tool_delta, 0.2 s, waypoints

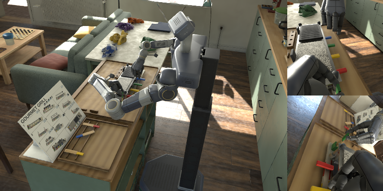R -7 993 1641, 0 100 0, -51 0 -86, 0, tips 21 44 80, 18 45 123, 6 43 75, -10 40 66, -23 39 59. L -121 1011 1461, 58 81 -10, -22 3 -97, 6, tips 16 -32 125, 16 -60 126, 6 -45 63, -10 -43 56, -22 -42 51. Base. Camera 1154, 2 58 82, 100 -3 0

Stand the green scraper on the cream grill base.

R500500500t501500499i499503501m500500500r500500500l500501500 L500500500500500500504t500503500i500497500m500501500r500501500l501501501 B500500500
